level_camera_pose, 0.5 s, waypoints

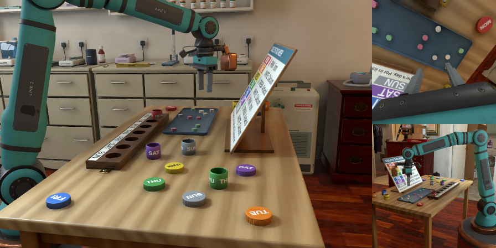R 67 218 1320, -1 100 0, -44 0 90, 56. Camera 1091, -1 26 96, 100 3 0
R517555580499600500456500590056

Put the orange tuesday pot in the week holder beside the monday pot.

R568559598500600500456500590056
